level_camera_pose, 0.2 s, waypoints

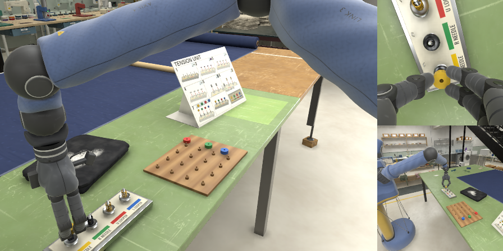R -270 491 521, 0 100 0, 61 0 -79, 16, tips 0 -21 176, 15 18 177, -15 19 177. Base. Camera 1422, 0 43 90, 100 0 0
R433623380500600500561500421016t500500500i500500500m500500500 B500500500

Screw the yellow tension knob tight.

R433623380500600500522500402002t500508497i500496499m500496499
